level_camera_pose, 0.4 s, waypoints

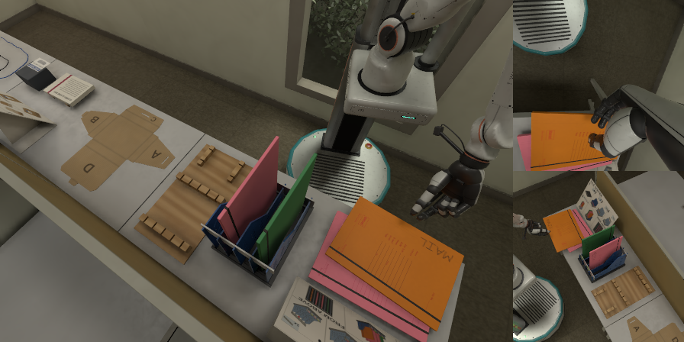R 471 771 286, -70 47 -54, 56 83 0, 21, tips 21 45 176, 34 88 178, 9 88 178, -14 57 94, -30 55 85. Base. Camera 874, -4 86 50, 100 5 0
R618693322430547446556583500021t500500500i500500500m500500500r500500500l500500500 B500500500

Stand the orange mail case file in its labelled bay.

R622701327433520428522597507021r500501499l501500500
